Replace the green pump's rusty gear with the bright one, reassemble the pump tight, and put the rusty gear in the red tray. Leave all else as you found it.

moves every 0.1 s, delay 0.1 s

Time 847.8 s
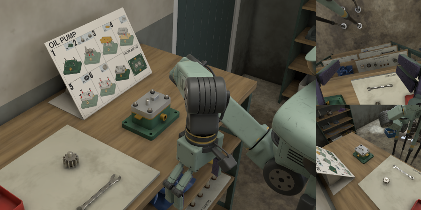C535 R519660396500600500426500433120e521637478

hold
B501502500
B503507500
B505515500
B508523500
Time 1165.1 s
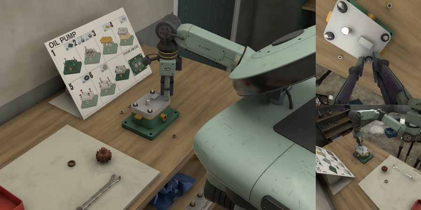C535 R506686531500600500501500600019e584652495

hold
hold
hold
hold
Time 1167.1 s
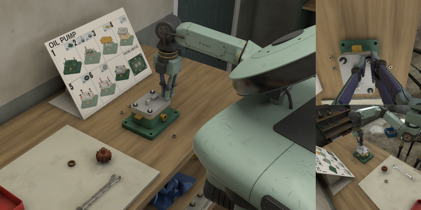C535 R506686532500600500579501438011e584643490

R501500500500501499510
hold
hold
hold
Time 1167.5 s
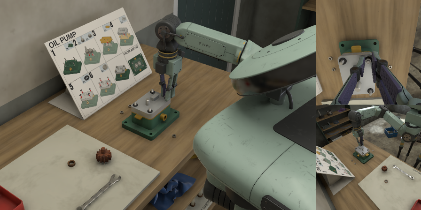C535 R506686532500600500578500438019e584643490

hold
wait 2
R499492500500500500504
R498485501500498500500
R488484505500486500500
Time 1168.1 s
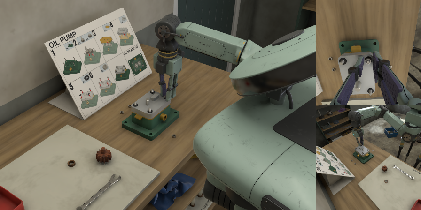C535 R506685532500600500578500438022e584643490

R476487511500472500500
R463493517500461500500
R455498520500454500500
R451501522500451500500
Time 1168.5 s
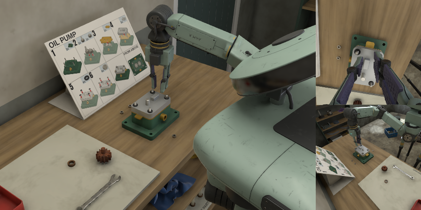C535 R496679536500600500595500469025e573643495

R450503523500448500500
R457517520501447500500
R466533515501448501500
R481543509501452501500
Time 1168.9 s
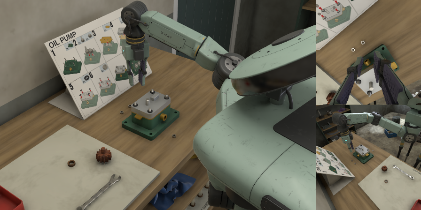C535 R477682545501600499591500542025e551649503

R493544504501458501500
R500538501501469500500
R501530500501480500500
R500516500
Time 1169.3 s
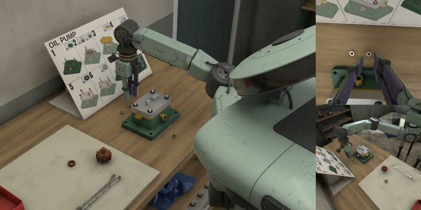C535 R472699548501600500550500586025e549660506

R500505500500498501500
hold
R500500500500500500500
R500501500
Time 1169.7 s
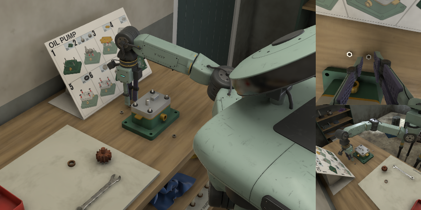C535 R472703548500600500544500590025e550662507

R499506500
R499512501
R499514501
R500511500
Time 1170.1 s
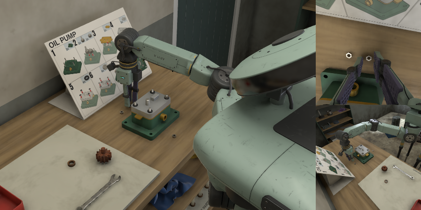C535 R471706548500600500544500590025e550663507

R500505500
R500502500
R500501500500501500475
hold
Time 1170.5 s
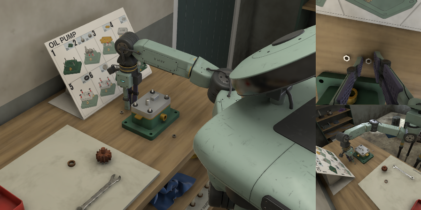C535 R471709548500600500544500590025e551664507

R500501500500500500500
hold
hold
hold
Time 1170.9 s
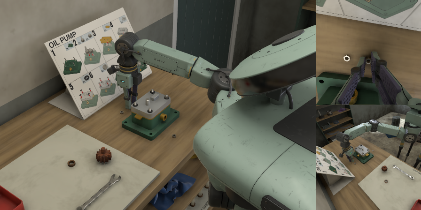C535 R471709548500600500544500590012e551664508

hold
hold
hold
hold
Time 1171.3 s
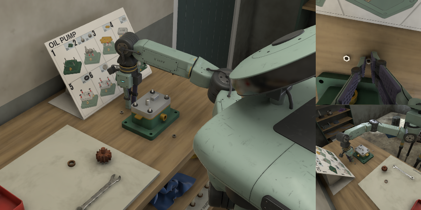C535 R471709548500600500544500590011e551664508

R500494500
R500488500
R500482500
R500480500500497500500
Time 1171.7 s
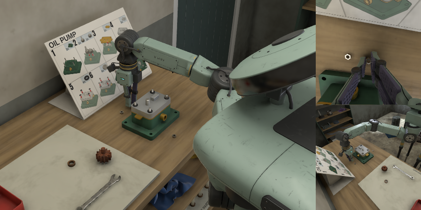C535 R471706548500600500544500590011e550663507

R500478500500480500500
R500476500500461500500
R500474500500452500500e495482495
R500474500500450499500
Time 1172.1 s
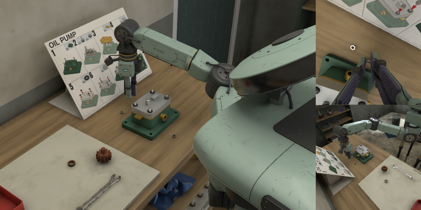C535 R471696548500600500508500600011e549659506

R502473499500449499500
R504475499500450500500
R508477498500450500500
R512480496500450500500
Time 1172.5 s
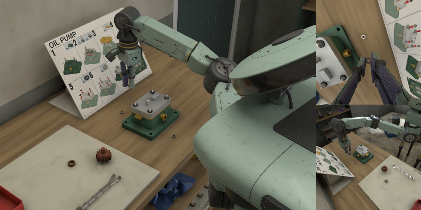C535 R473685548500600500439500579011e547653505

R517485494500449500500
R522492493500451499500e521492496
R524497493499451499500e525494495
R524499492499450500500e525500497
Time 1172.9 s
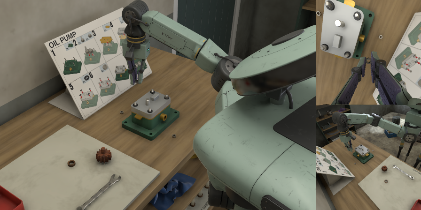C535 R481679545500600501402500518011e553651503

R524501492499450500500e526498495
R523502492500452500500e525499495
R520504493500458500500e520505498
R514507496499467500500e514509500
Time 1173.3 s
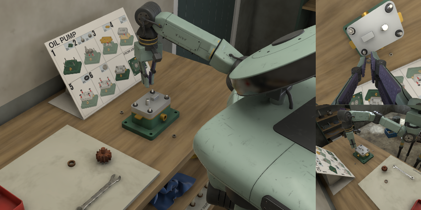C535 R490680541499600501414500449011e564650501

R507506498499482499500e506506501
hold
hold
hold
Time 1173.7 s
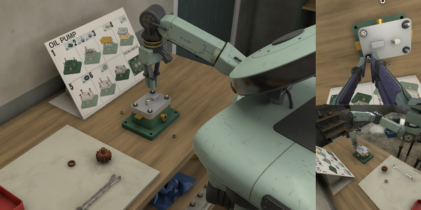C535 R493681540500600500428500431011e568653501

R500502501
R500505500
R500506500
R500506500
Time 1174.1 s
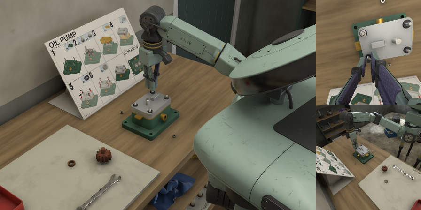C535 R493683541500600500427500431011e568653502

R500506500
R500506500
hold
hold
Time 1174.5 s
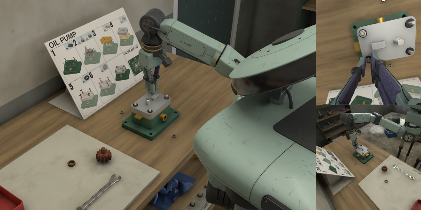C535 R493685541500600500427500431011e569655502

hold
R500500500500523500500
R500500500500545500500
R500501500500554500500
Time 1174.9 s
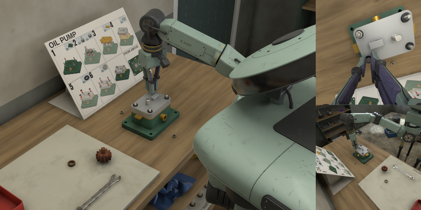C535 R493685541500600500414500449011e569654502

R500501500500556500500
R500501500500557500500
R500501500500556500500
R500501500500556500500
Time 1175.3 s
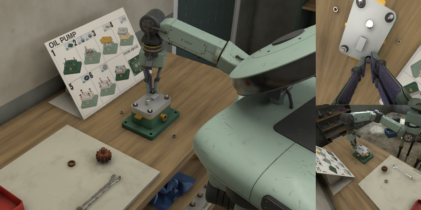C535 R493685540500600500404500527011e570650500

R500501500500557500500e501484492
R500500500500556500500
R500501500500555500500e499493497
R500501500500555500500e499499500
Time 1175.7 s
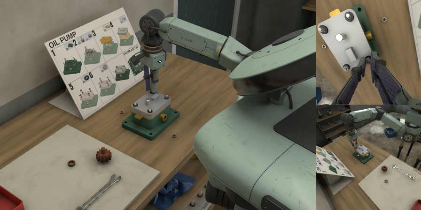C535 R493685540500600500455500589011e570644497

R500501500500556500500e500498499
R500501500500556500500e500501501
R500501501500556500500
R500501501500556500500e499502501
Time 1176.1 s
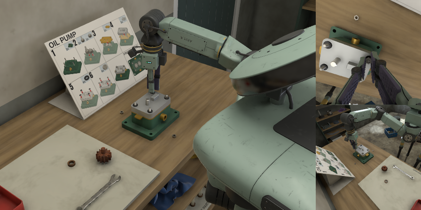C535 R493685540500600500535500594011e570643496

R500501501500555500500e500502501
R500501501500556500500e500502501
R500501501500555500500e500501501
R500501501500543500500
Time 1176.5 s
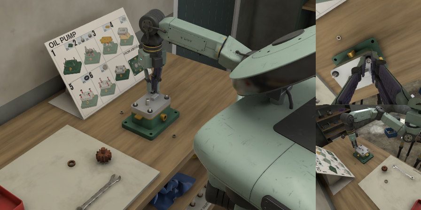C535 R493685540500600500592500538011e570643496

R500500500500528500510
R500500500500514500509
R500500500500505500500
R500500500
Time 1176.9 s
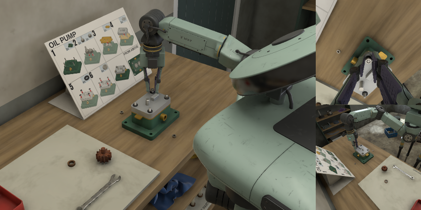C535 R493685541500600500600500503020e569642496

R500500500500496500500
R500500500500477500500
R500500500500456500500
R500500500500445500500
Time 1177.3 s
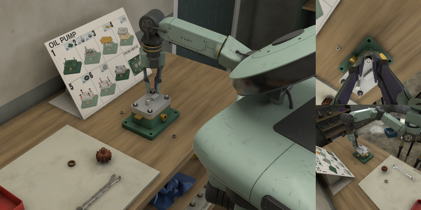C535 R493685541500600500597500525020e570643496

R500500500500443500500
R500500500500443500500
R500500500500442500500
R500500500500443500500
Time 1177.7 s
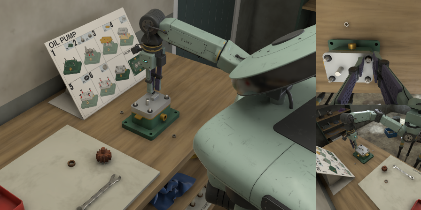C535 R493685541500600500546500589020e570649499

R500500500500443500500
R500500500500443500500e499502501
R500500500500443500500
R501499500500444500500e500503501
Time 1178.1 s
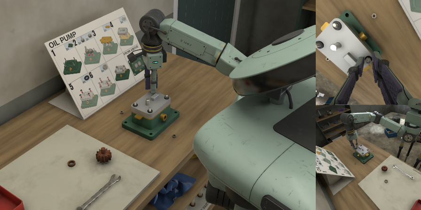C535 R493685541500600500466500594020e569652501

R500500500500442500500e500497499
R500500500500443500500
R500500500500445500500e500503501
R500500500500453500500e501498499
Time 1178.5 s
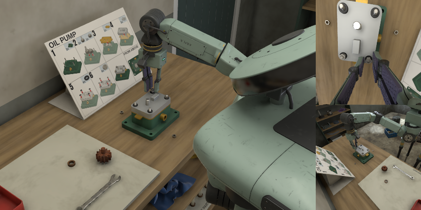C535 R493685540500600500407500537020e569653501

R500500500500465500500e501492497
R500500500500480500500
R500500500500493500500
hold
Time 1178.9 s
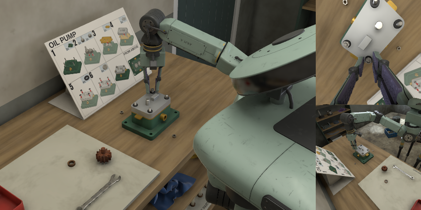C535 R493685541500600500400500495020e569651500

hold
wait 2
R500500500500500500480
hold
hold
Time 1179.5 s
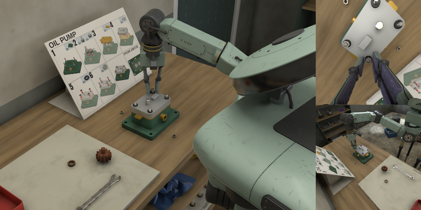C535 R493685541500600500400500494019e569651500

hold
hold
hold
hold
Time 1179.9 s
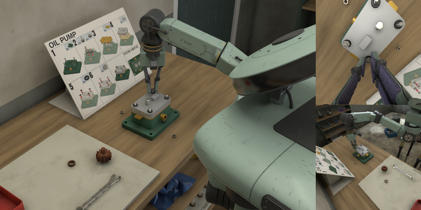C535 R493685541500600500400500494012e569651500

hold
R500500500500513500500
R500500500500535500500
R500500500500551500500
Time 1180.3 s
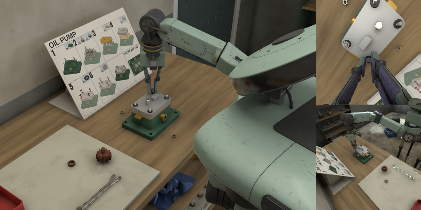C535 R493685541500600500400500501011e569651500

R500500500500555500500
R500500500500556500500
R500500500500556500500
R500500500500558500500
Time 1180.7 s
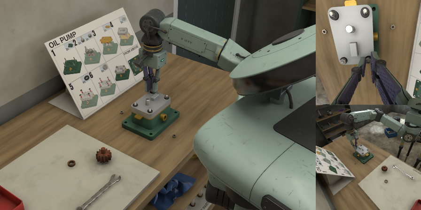C535 R493685540500600500429500570011e570646498

R500500500500557500500e500495497
R500500500500556499500
R500500500500558500500e499502501
R500500500500557500500
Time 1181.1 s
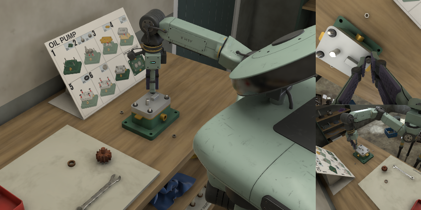C535 R493685540500600500505500600011e570643496

R500500501500557500500e499503502
R500500501500556500500e500501501
R500500501500556500500e500500500
R500500500500551500500e500502501
